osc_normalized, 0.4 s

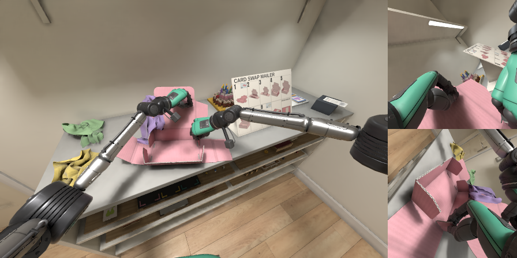R 581 -82 55, 43 -2 -90, 5 100 1, 0, tips 13 40 124, 23 51 124, 6 51 124, -10 43 56, -22 42 51. L 691 -46 168, 50 -46 -74, -53 51 -68, 0, tips 15 -47 122, 23 -50 125, 6 -47 123, -10 -43 56, -22 -42 51. Base. Head -6 33. Camera 148 -9 489, 75 -9 -66, -10 -99 1

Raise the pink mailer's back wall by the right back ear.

[0.000, 0.000, 0.000, 0.000, 0.000, 0.000, 1.00, 0.000, 0.000, 0.000, 0.000, 0.000, 0.000, 0.000, 0.000, 0.000, 0.000, 0.000, 0.000, 0.000, 0.000, 0.000, 0.038, 0.000, -0.023, 0.015, 0.009, -0.002, 1.00, 0.000, 0.000, 0.000, 0.000, 0.000, 0.000, 0.000, 0.000, 0.000, 0.000, 0.000, 0.000, 0.000, 0.000, 0.000, 0.000, 0.000, 0.000, 0.000, 0.000]
